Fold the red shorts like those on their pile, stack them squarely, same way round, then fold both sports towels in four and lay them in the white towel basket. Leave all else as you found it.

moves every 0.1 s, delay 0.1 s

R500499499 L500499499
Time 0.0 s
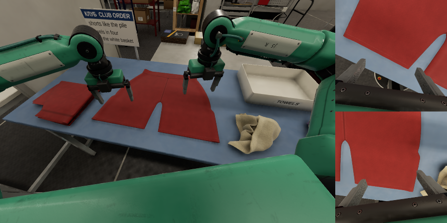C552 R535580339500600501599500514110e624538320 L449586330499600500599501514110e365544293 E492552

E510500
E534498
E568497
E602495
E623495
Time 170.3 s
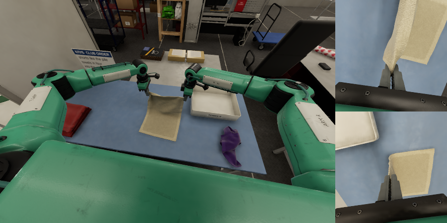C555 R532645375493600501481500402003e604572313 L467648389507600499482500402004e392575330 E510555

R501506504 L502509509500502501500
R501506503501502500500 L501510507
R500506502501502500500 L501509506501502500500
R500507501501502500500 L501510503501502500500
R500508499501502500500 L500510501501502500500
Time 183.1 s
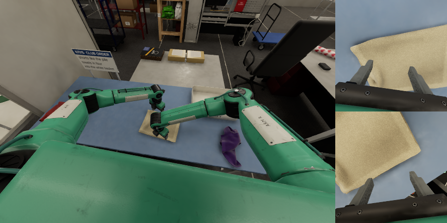C555 R491681328505600507580500440080e571585319 L484682373497600495580500441078e408597330 E510555

R489508509503488499500 L513509507500488500500
R491508508502490499500 L512509505500489500500
R492508507501491500500 L510508504500490500500
R493508506501491500500 L509508503500491500500
R493508505502492500500 L507507503500493500500
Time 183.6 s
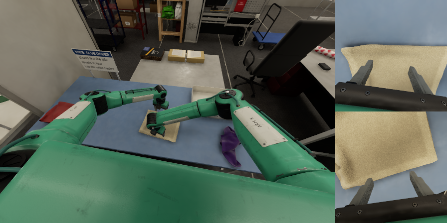C555 R486686332505599511590500456080e563587318 L489686377498600494590500457078e416601331 E510555

R494507504502492499500 L506506502500493500500
R496506504501493499500 L505506501500493500500
R496505504501494500500 L504506500500494500500
R497506504501495500500 L504506500500495501500
R498505503501495500500 L503505500500495501500
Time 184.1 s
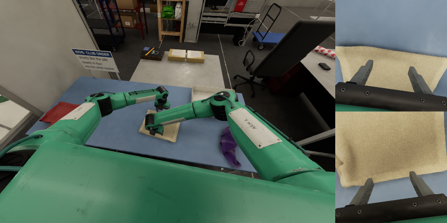C555 R482690335504599514595500470080e559588318 L492690378498600493595499470078e421604330 E510555

R499503501501497500500
L501500499
R500499499
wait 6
R501500498 L500500499
R501502498 L500502499
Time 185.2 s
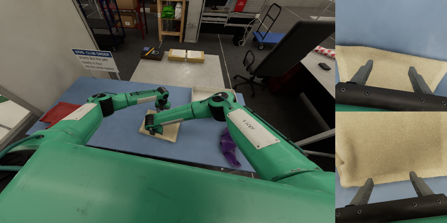C555 R481692336504599515596500473080e557589317 L493692378498600493596500473078e423605330 E510555

R500505496 L500505500501499500500
R500506495500499500500 L500506500
R500507494 L500507500
R500508495e501512495 L500508500
R500508495e502514494 L499508500
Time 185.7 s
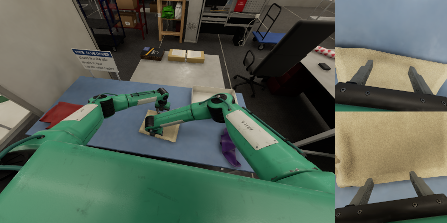C555 R481695335504599515597500474080e557591317 L493695379498600494597500474078e423606330 E510555

R501507495e503514494 L499507500
R501505496e501509496 L500505500
R501504497e501507497 L500503499
R501501498e500503499 L500501499
R501500499
